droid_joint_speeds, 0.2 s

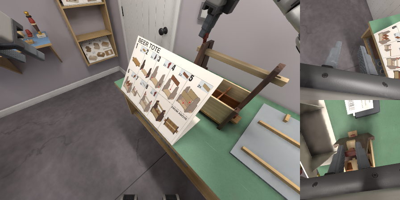R joints 97 25 -64 52 -101 106 -12, 598 -213 307, 15 12 -98, 62 -78 0, 23. L joints 118 80 -85 134 -98 93 62, 391 312 317, 61 11 -78, 18 -98 0, 36. Torso joints 467. Base. Head 0 49. Camera 118 0 457, 66 0 -75, 0 -100 0

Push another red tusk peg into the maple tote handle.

[0.01, -0.11, -0.07, -0.18, -0.03, 0.08, -0.07, 0.88, 0.00, 0.00, 0.00, 0.00, 0.00, 0.00, 0.00, 0.67, 0.000, 0.000, 0.000, 0.00, 0.00, 0.00]
